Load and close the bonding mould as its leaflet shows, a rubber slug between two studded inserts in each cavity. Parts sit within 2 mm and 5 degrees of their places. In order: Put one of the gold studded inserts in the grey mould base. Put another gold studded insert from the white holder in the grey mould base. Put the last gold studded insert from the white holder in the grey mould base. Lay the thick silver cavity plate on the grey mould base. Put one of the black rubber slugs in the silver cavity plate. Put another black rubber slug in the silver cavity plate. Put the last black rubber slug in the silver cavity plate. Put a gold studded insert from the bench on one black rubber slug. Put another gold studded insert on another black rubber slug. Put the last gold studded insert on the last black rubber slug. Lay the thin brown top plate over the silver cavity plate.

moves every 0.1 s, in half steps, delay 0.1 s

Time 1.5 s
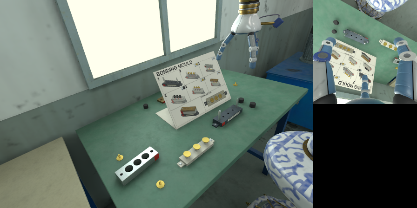C531 R575556412500600501415500448142t500418647i571541647m429541647e631500352

hold
R500494500
R500482500e500484500
R500468500e500466500
R500456500e500456500
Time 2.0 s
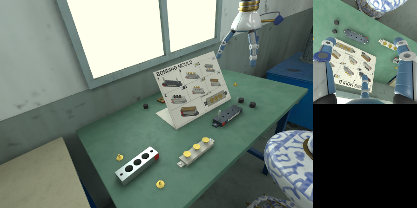C531 R574553412500600501415500448142t500418647i571541647m429541647e631499352

R500446500e500456500
R500450500e500458500
R500456500e500458500
R500460500e500458500
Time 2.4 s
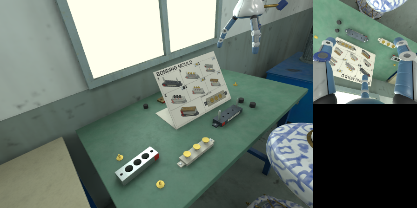C531 R575543412500600501415500448142t500418647i571541647m429541647e630489352

R500460500e500458500
R500458500e500458500
R500464500e500458500
R500478500e502466499
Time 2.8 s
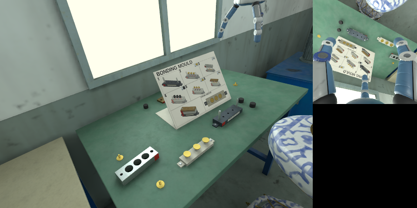C531 R574534412500600501415500448142t500418647i571541647m429541647e630480352

hold
hold
hold
hold
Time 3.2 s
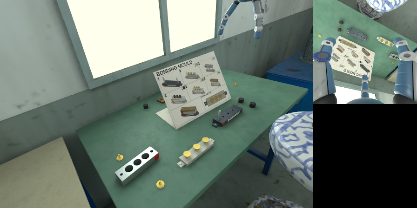C531 R574532412500600501415500448142t500418647i571541647m429541647e631476352

hold
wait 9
R498508497t500505500i496498500m504498500
R493516495t500510500i491495500m509495500
R485528491t500511500i490494500m510494500
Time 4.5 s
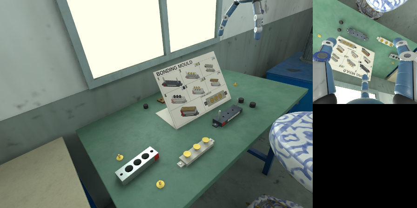C531 R574533411500600501415500448141t500421647i568539647m432539647e631476352

R480540488t500509500i491495500m509495500
R475552481500498500500t500507500i491495500m509495500
R470562478t500505500i491495500m509495500
R469568476500498500500t500505500i491495500m509495500
